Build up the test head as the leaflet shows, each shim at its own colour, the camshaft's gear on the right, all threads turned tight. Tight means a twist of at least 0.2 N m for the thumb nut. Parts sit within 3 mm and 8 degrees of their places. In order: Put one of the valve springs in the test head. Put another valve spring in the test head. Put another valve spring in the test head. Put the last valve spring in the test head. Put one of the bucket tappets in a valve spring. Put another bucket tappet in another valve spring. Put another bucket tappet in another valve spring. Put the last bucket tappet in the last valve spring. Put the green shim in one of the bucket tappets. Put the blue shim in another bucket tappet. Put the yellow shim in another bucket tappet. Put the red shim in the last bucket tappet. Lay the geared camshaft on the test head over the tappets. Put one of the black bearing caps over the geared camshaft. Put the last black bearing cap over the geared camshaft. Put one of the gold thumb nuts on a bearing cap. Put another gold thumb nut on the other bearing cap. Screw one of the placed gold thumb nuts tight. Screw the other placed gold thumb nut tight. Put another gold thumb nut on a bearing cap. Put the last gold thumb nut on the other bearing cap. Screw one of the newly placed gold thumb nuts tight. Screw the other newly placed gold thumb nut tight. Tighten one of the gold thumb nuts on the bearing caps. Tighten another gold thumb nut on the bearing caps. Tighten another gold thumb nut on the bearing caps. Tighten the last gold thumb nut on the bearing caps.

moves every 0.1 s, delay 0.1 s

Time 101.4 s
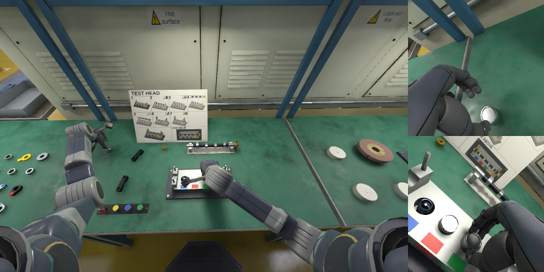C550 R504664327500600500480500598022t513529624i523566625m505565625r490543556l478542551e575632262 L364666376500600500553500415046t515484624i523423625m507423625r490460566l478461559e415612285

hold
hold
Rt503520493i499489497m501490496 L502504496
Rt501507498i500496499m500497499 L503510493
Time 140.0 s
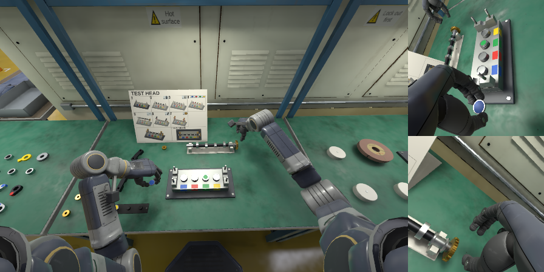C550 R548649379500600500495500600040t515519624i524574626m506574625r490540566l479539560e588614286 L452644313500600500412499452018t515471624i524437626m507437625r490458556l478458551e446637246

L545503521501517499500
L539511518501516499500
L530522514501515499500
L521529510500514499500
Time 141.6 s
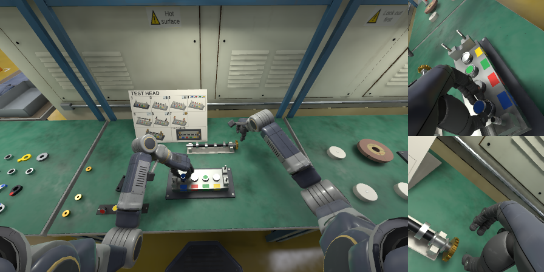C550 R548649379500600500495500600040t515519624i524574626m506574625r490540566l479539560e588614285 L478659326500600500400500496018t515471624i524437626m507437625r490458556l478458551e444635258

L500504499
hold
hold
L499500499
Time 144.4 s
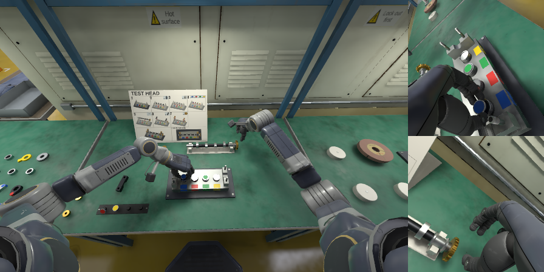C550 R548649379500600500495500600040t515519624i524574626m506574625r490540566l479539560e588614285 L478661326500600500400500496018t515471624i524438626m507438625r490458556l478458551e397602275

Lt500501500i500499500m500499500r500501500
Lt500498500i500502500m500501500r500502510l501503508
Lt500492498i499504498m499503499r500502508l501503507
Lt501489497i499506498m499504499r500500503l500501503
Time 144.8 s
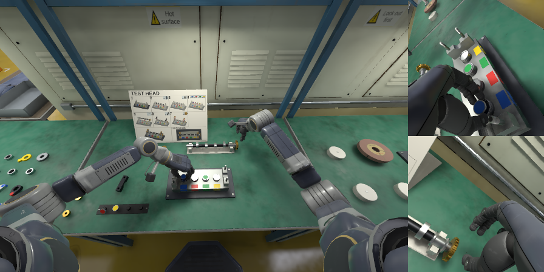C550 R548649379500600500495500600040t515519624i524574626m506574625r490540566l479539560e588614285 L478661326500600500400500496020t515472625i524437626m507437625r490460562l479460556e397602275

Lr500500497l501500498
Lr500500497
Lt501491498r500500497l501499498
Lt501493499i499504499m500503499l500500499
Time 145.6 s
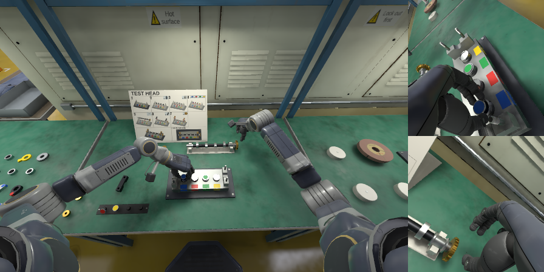C550 R548649379500600500495500600040t515519624i524574626m506574625r490540566l479539560e588614285 L478661326500600500400500496021t515473625i524437625m506437625r490460561l479461555e397602275

L499489499500501500500t500500499i500499500m500499500e497493504
L498478498t500505500i500493500m500493500e494488505
L493471496500503500500t500508500i500491500m500491500r500500502l501500502e491486502
L486469493500504500500t500505500e489486497
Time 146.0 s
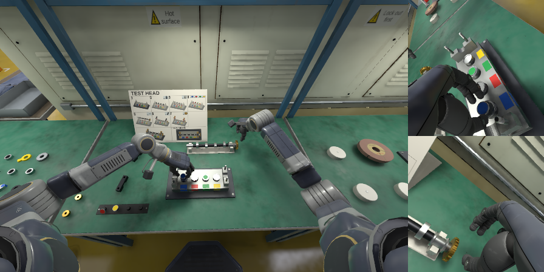C550 R548649379500600500495500600040t515519624i524574626m506574625r490540566l479539560e588614285 L477653326500600500400500499031t515477624i524431626m506431625r490460562l479461556e394598276

L476472490500504500500r500500502l500500502e485487488
L466480486500505500500r500500502l500500502e483490479
L458489483500505500500r500500502e482494471
L453497481500505500500r500500502e483496466
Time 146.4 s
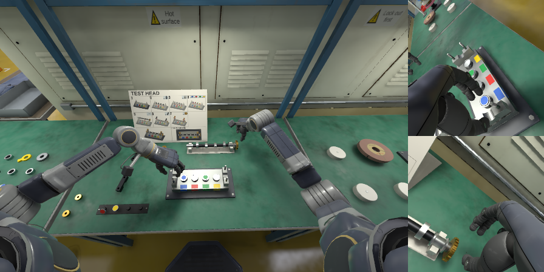C550 R548649379500600500495500600040t515519624i524574626m506574625r490540566l479539560e588614285 L463644320500600501400500506036t515479624i524428626m506428625r490460565l479461559e387594267

L452503480499506500500e486497465
L452507480499506500500e490498467
L452512481500506501500e492499469
L453515481500506501500e494499472
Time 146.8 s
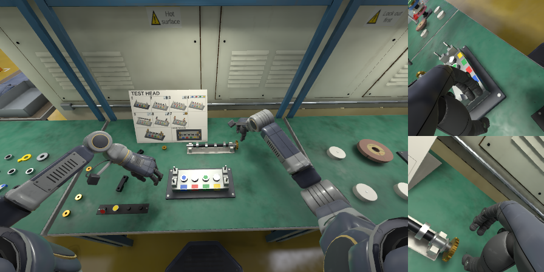C550 R548649379500600500495500600040t515519624i524574626m506574625r490540566l479539560e588614286 L442647312500600501401500514036t515479624i524428626m506428625r490460566l479461559e382593251

L454516481499506501500e496499475
L454517481499506500500e498499478
L455519482500505500500e499499482
L457521482500505501500e499499485
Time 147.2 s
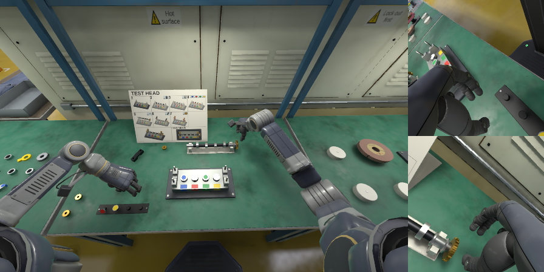C550 R548649379500600500495500600040t515519624i524574626m506574625r490540566l479539560e588614286 L422655304501600500403501522036t515479624i524428626m506428625r490460566l479461559e381593240

L459523483500506501500e500500490
L462523485500506501500e501501495
L471521488500504501500e501502498
L482516492500503500500
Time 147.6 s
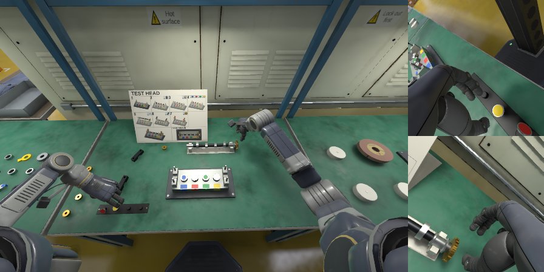C550 R548649379500600500495500600040t515519624i524574626m506574625r490540566l479539560e588614286 L406665298500600500404500530036t515479624i524428626m506428625r490460566l479461559e381593236

L492509496
hold
L501499499500500501500
hold
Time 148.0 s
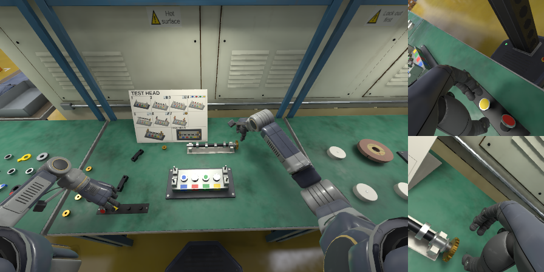C550 R548649379500600500495500600040t515519624i524574626m506574625r490540566l479539560e588614286 L404667297500600500405500531036t515479624i524428626m506428625r490460566l479461559e381594236

L501500499
L505505499
L509510499
L508512498
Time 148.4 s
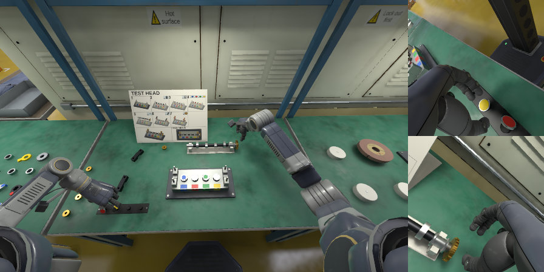C550 R548649379500600500495500600040t515519624i524574626m506574625r490540566l479539560e588614286 L405669297500600500405500531036t515479624i524428626m506428625r490460566l479461559e382595237

L504512498
L502510499
L501508499t500496500i500505500m501504500
L501504499t500489500i500506500m501511500
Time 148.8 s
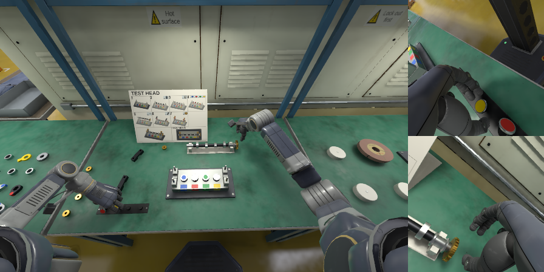C550 R548649379500600500495500600040t515519624i524574626m506574625r490540566l479539560e588614286 L406674296500600500405500531034t515478624i524429626m506429625r490460566l479461559e383598237

Li500506500m500510500
Lt500496500i500506500m500505500
Li500502500
Lt500496499i499502499m500503499r500500499
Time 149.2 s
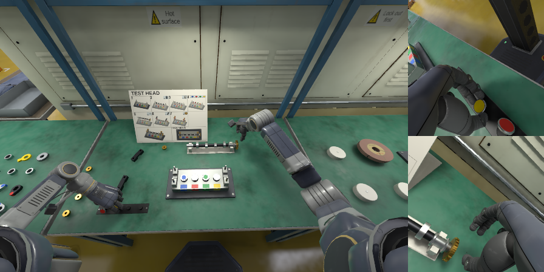C550 R548649379500600500495500600040t515519624i524574626m506574625r490540566l479539560e588614286 L406674296500600500405500531020t515472625i524436626m507436626r490460566l479461559e383598237

Lt501492498i499503499m499504498r500500497l501500497
Lt501495498i499501499m500503498
Lt500494499i500503500m500504499r500500497
Li500503499r500500497l500500498
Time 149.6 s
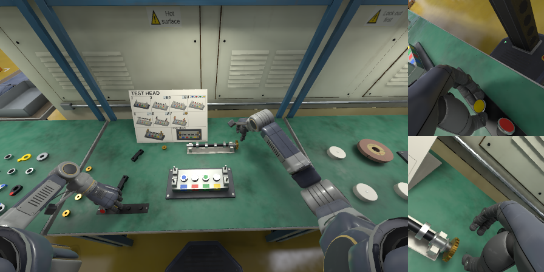C550 R548649379500600500495500600040t515519624i524574626m506574625r490540566l479539560e588614286 L406674296500600500405500531019t515470624i524436625m506437625r490460563l479461556e383598237

hold
Lr500499498l500499498
hold
hold
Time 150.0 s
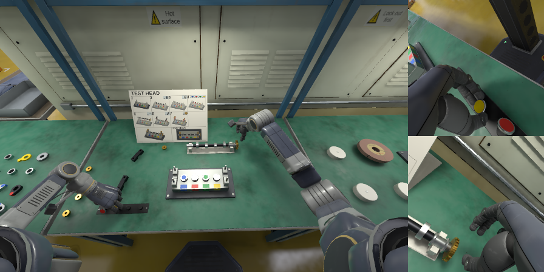C550 R548649379500600500495500600040t515519624i524574626m506574625r490540566l479539560e588614286 L406674296500600500405500531019t515471625i524436625m506437626r490459560l479460554e383598237

Lr500499498l500499499
hold
L501496499
L502488500500498500500
L505480500500495500500e496491495
L515474503500491500500
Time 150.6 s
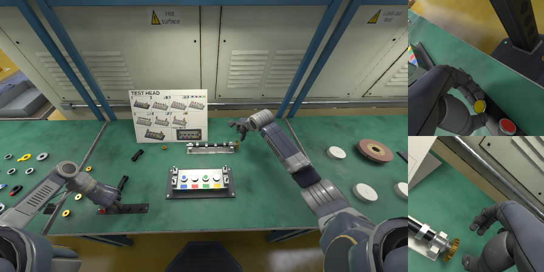C550 R548649379500600500495500600040t515519624i524574626m506574625r490540566l479539560e588614286 L407671297500600500404500529019t515471625i524436625m506437626r490458558l479459553e383596236

L526471506500486500500
L537472509500482500500
L543474510500480500500e502503492
L547477511500479500500e502503496
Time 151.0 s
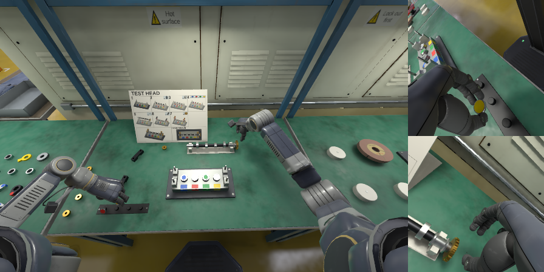C550 R548649379500600500495500600040t515519624i524574626m506574625r490540566l479539560e588614286 L417661299500600500401500511019t515471625i524436625m506437626r490458558l479459553e383596232

L548479512500479500500t500493498e502504500
L549482512500479500500t500492498m500504498r499499499l500500499e502506505
L549483512500479499500t500493498i500502500e502507510
L550484512501479499500t500492498
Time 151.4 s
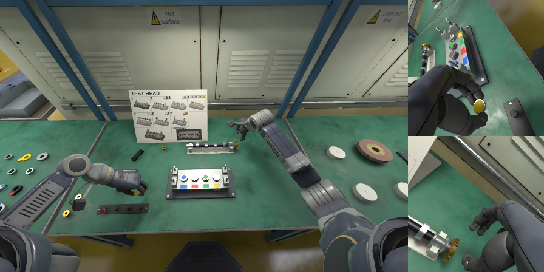C550 R548649379500600500495500600040t515519624i524574626m506574625r490540566l479539560e588614286 L440651306499600499403499476018t515470624i524436625m507437625r490458558l478459553e383598233

L550486512501479500500i499503499m499505498r500499499l500499499
L550488512500479500500t500492498
L550489513500479499500r500499499
L551490513500479499500m500505498r500500499
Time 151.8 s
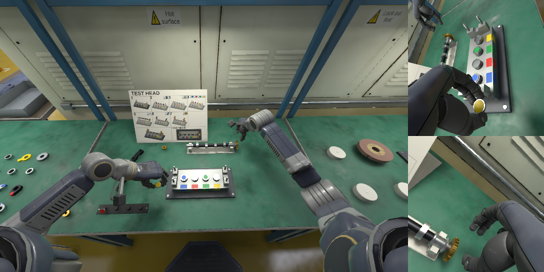C550 R548649379500600500495500600040t515519624i524574626m506574625r490540566l479539560e588614286 L461645312499600500415499448018t515470624i524436625m506437625r490457557l478458552e387603246

L551492513500479500500
L551495513501479500500
L551497513501478500500
L550500513500478500500
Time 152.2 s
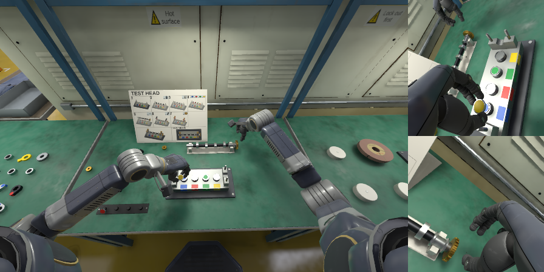C550 R548649379500600500495500600040t515519624i524574626m506574625r490540566l479539560e588614286 L483642318500600500434500424018t515470624i524436625m506437625r490457556l478458551e403615266

L550504513500479500500
L549510512501479500500
L546516511501480500500e551505529
L537522509501481500500e542502521
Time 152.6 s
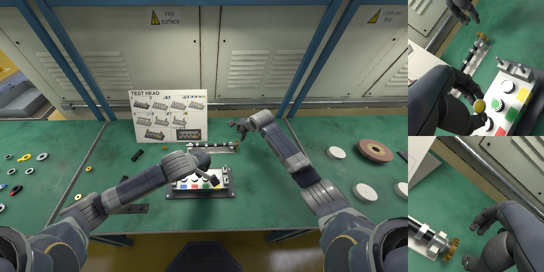C550 R548649379500600500495500600040t515519624i524574626m506574625r490540566l479539560e588614285 L505645324500600499461500408018t515470624i524436625m506437625r490457556l478458551e425621281

L527526508501483500500
L516527504500487500500
L507523501500491500500
L501513500501495500500t499493498i500502500m500504499
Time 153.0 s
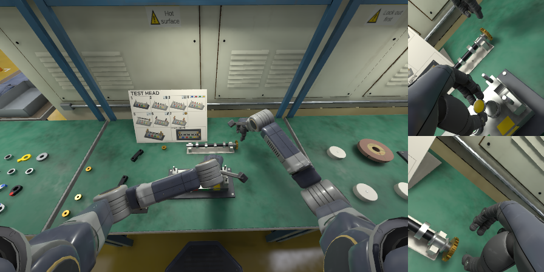C550 R548649379500600500495500600040t515519624i524574626m506574625r490540566l479539560e588614285 L515656327499600499483499402018t515470624i524436625m506437625r490457556l478458551e436623283

Lt499494498
Lr500501501l501501501
hold
Lr500500501
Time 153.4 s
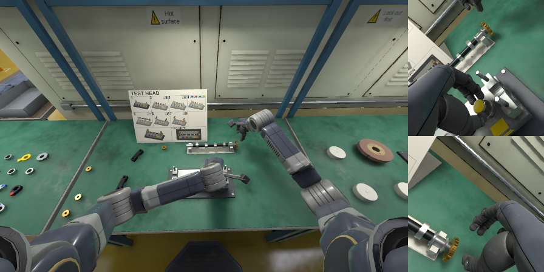C550 R548649379500600500495500600040t515519624i524574626m506574625r490540566l479539560e588614285 L515658327499600500486500401018t514470624i524436625m506437626r490457557l478459552e436623282

L499501499500500499500
L499504498
L499505498
L499505499
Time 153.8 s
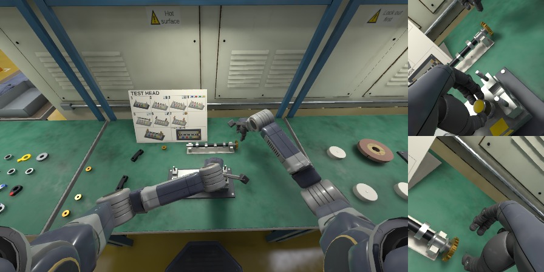C550 R548649379500600500495500600040t515519624i524574626m506574625r490540566l479539560e588614285 L515659327500600500486500401018t514470624i524436625m506437626r490458558l479459552e436624281

L499503499
hold
Lt501493498
Lt501492498m500505498
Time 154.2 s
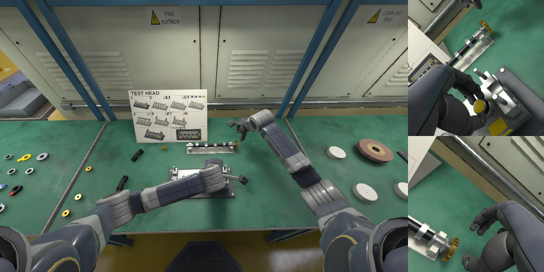C550 R548649379500600500495500600040t515519624i524574626m506574625r490540566l479539560e588614286 L515660327500600500486500401018t514470624i524436625m506437625r490458558l479459552e436624281

Lt501494499m500504499
Lt500498500i500501500m500501500
Lt500501500i500499500m500499500
Lt500502500i500498500m500497500
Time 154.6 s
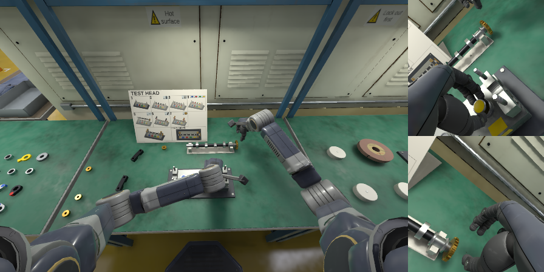C550 R548649379500600500495500600040t515519624i524574626m506574625r490540566l479539560e588614286 L515660327500600500486500401019t514471624i524436626m506437625r490458558l479459552e436624281

L500501499t501498500i500502500m500501500r500502508l500502507
Lt501493499i499505499m500504499r500502507l500502506
Lt501492499r500501502l500500502
Lt501493498r500500497l501499498
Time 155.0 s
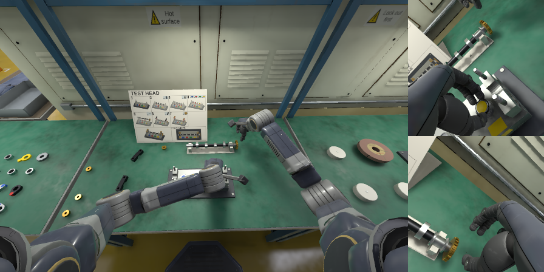C550 R548649379500600500495500600040t515519624i524574626m506574625r490540566l479539560e588614286 L515660327500600500486500401017t515469624i524438625m506438625r490460564l478461558e436624281

Lt501497499
Lt501496499m500502500r500500497l501499498
Li500502499l500500498
Lt500499500i500500499m500499500r500500499l501500500
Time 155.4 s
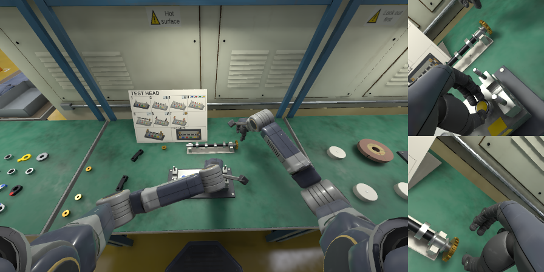C550 R548649379500600500495500600040t515519624i524574626m506574625r490540566l479539560e588614286 L515660327500600500486500401012t515466623i523439625m506439624r490459561l479460555e436624281

Lt500505500i500496500m500495500r500500503l500500502
Lt500508501i500494501m500493501r500500504l500500503
L499498499t500509501i500494501m500493501l500500503
L499490499r500500502
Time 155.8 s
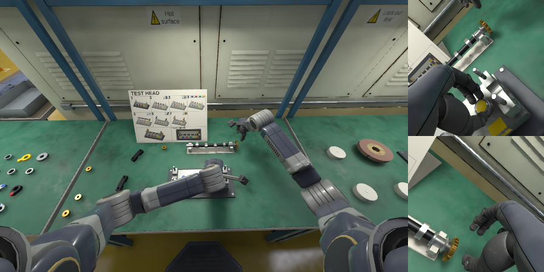C550 R548649379500600500495500600040t515519624i524574626m506574625r490540566l479539560e588614286 L515660327500600500486500401024t515473624i523433625m506434625r490460563l479460557e436624281

L499479499t500502500m500496501r500500502l500500502
L500468499m500499500r500500502e504489515
L500463499m500501500r500500502l500501501e505486519
L499467500
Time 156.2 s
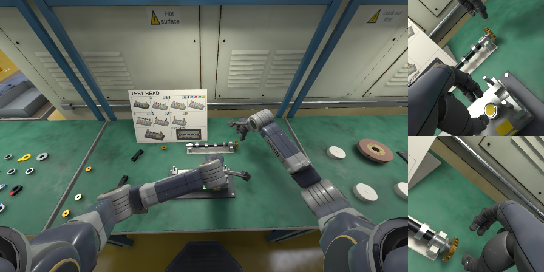C550 R548649379500600500495500600040t515519624i524574626m506574625r490540566l479539560e588614285 L515650327500600500486500401028t515475624i523432625m506431625r490460565l478460559e437622284

L499476499
L500487499
hold
hold
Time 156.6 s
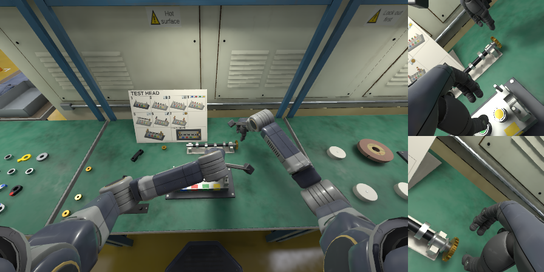C550 R548649379500600500495500600040t515519624i524574626m506574625r490540566l479539560e588614285 L515642327500600500486500401028t515475624i523432625m506432625r490460566l478461559e438618289

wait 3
Lt500504501i500494501m500504498
L499499499t500515502i498482502m499516486
Lt500528501i495473501m499524467
Lt500531498i494472498m500517462
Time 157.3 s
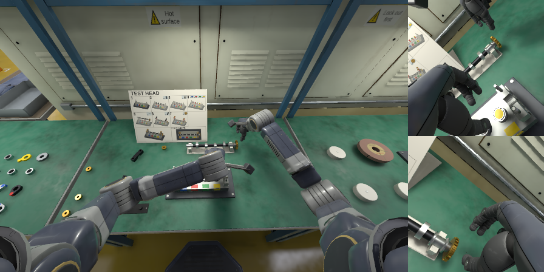C550 R548649379500600500495500600040t515519624i524574626m506574625r490540566l479539560e588614285 L515642327500600500486500401038t515484626i522419627m505444615r490460566l478461559e438618289

Lt500522497i494481496m501507467
Lt500511497m501502485
Lm501501494
Lm500500497
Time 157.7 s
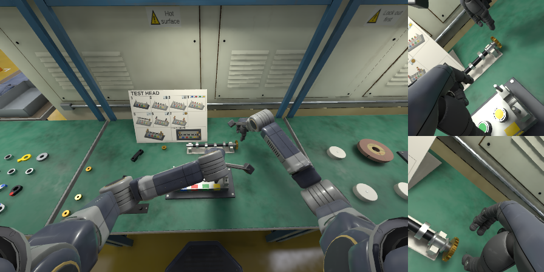C550 R548649379500600500495500600040t515519624i524574626m506574625r490540566l479539560e588614285 L515642327500600500486500401070t515511623i515395624m506457577r490460566l478461559e438618289

L498499498t500492501i500504501
L492495497500503500500t500485501i500511501
L483492495500506500500t500484497i499512501
L469494491500510500500t500487491i499513495
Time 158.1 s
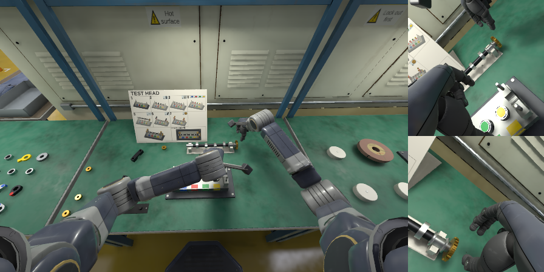C550 R548649379500600500495500600040t515519624i524574626m506574625r490540566l479539560e588614285 L512640326500600500481500402051t515497624i515405625m506457575r490460566l478461559e435619287

L458498488500514500500t501487483i500513487e456508471
L452502486500516500500t501490486i501513483e451506461
L451504486500516500500t501490491i502510488e452503454
L451505487500516500500t500497497e451494455
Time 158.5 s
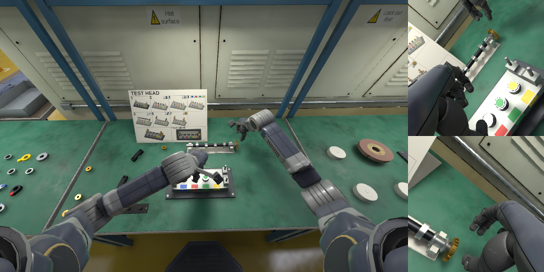C550 R548649379500600500495500600040t515519624i524574626m506574625r490540566l479539560e588614285 L493641321500600500460501409028t516483607i516423608m506457575r490460566l478461559e415622271

L451506487499516501500t500496499e449484456
L449508487499516501500t499500500m500500499e451476454
L449509486500516500500t500497500i500503499m500500497r500500498l501500499e454470452
L449510486500516500500t501499500i500501500m500500499r499500500l501500500e459464453
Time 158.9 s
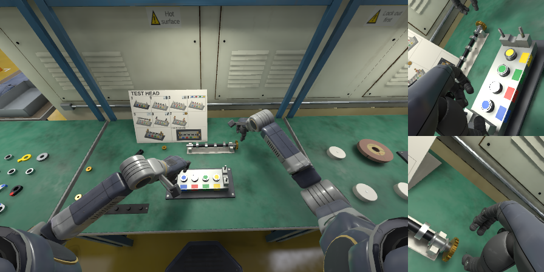C550 R548649379500600500495500600040t515519624i524574626m506574625r490540566l479539560e588614285 L472644315500600500438500421024t516480606i517426607m506457573r490460566l479461559e394612250

L448510486499516500500t501499500i500502500r500500499e463455460
L449511486499517500500t500501500m500500502r500500501l500500501e470454465
L450511486500517500500m500500501
L451511486500517500500t500499500
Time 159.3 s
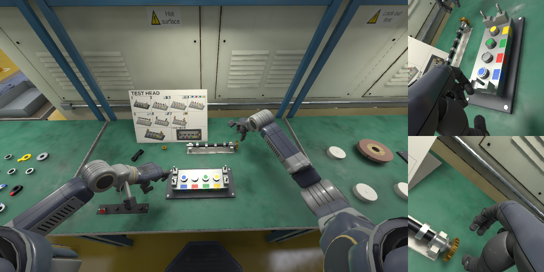C550 R548649379500600500495500600040t515519624i524574626m506574625r490540566l479539560e588614286 L450649309500600500421500439022t516479606i517428607m506457574r490460566l479461560e382594233

L451512486500517500500t500498500i500502500
L452513486500518500500t500499500i500500501
L452513486500518500500
L452513486500518500500i500499500
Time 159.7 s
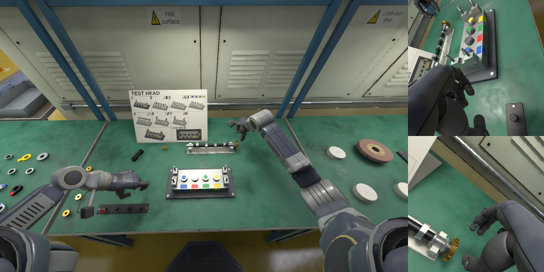C550 R548649379500600500495500600040t515519624i524574626m506574625r490540566l479539560e588614286 L429655303500600500408500461021t516478606i517428608m506457574r490460566l479461560e382590223

L452514487500517500500
L453516487500517501500
L453517486500518501500e496496510
L455518487500517501500
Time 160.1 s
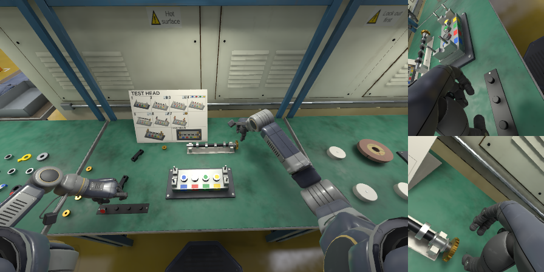C550 R548649379500600500495500600040t515519624i524574626m506574625r490540566l479539560e588614286 L408662297500600500401500485021t516478606i517428608m506457574r490460566l479461560e381590224

L457519488500516501500
L468519490500514500500
L479517493500510500500
L490511496500505501500
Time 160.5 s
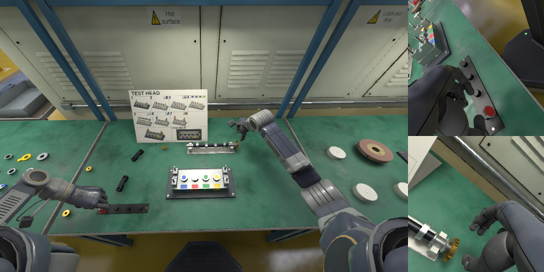C550 R548649379500600500495500600040t515519624i524574626m506574625r490540566l479539560e589614286 L393670293501600500400501505021t516478606i517428608m506457574r490460566l479461560e381591229

hold
hold
hold
hold
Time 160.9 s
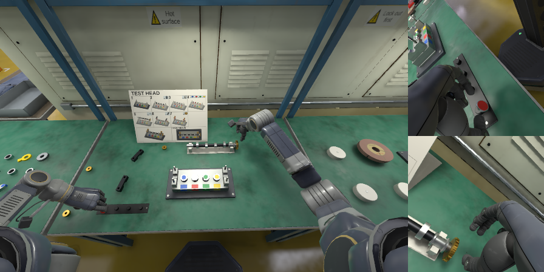C550 R548649379500600500495500600040t515519624i524574626m506574625r490540566l479539560e588614286 L392671293500600500400500506021t516478606i517428608m506457574r490460566l479461560e381591230

hold
L501500500
L502500500
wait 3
L502503499500499500500
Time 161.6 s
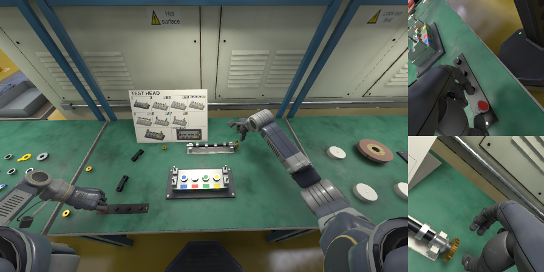C550 R548649379500600500495500600040t515519624i524574626m506574625r490540566l479539560e588614286 L393671293500600500400500506021t516478606i517428608m506457574r490460566l479461560e381591230

L504508500500498500500e500502503
L505509500500497500500
L504507500
L502508500500499500500
